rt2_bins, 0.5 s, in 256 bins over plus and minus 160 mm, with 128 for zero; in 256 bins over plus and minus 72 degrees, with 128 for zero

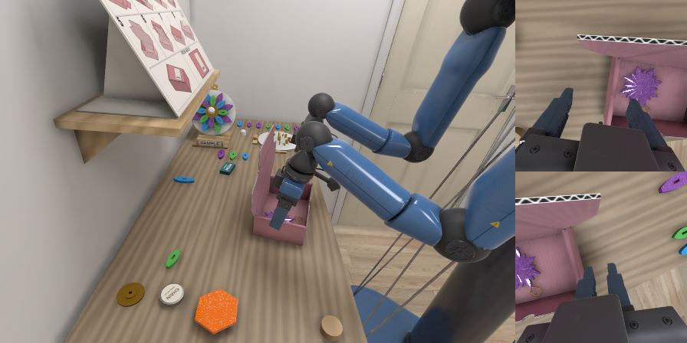R 463 -210 117, 19 -14 -97, -7 -99 12, 21. L 484 71 122, 21 -3 -98, -10 -99 0, 80. Base. Camera 466 616 576, 13 -84 -53, -98 -20 7

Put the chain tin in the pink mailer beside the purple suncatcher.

0 128 128 128 128 128 128 199 153 217 127 127 125 122 49 128 128 128
